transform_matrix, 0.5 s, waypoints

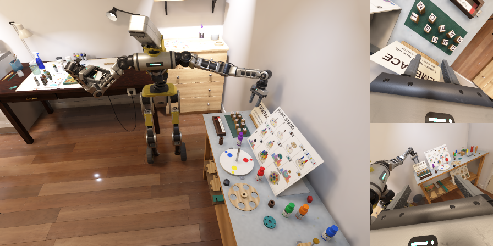R 317 -305 414, 31 93 -19, 95 -32 -3, 110. L 364 664 169, 7 -20 -98, -93 -36 0, 52. Base. Camera 1468 98 983, -76 6 -65, 9 100 -2
right matrix: 0.090 0.946 0.311 0.317 0.166 -0.322 0.932 -0.305 0.982 -0.032 -0.186 0.414; gripper: 0.110
left matrix: 0.349 -0.934 0.074 0.364 -0.913 -0.357 -0.196 0.664 0.209 0.000 -0.978 0.169; gripper: 0.052
base: 0.000 0.000 0.000

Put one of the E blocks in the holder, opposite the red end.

right matrix: 0.090 0.946 0.311 0.317 0.165 -0.322 0.932 -0.305 0.982 -0.032 -0.185 0.414
left matrix: 0.357 -0.933 0.046 0.366 -0.925 -0.360 -0.124 0.690 0.132 0.001 -0.991 0.153; gripper: 0.051
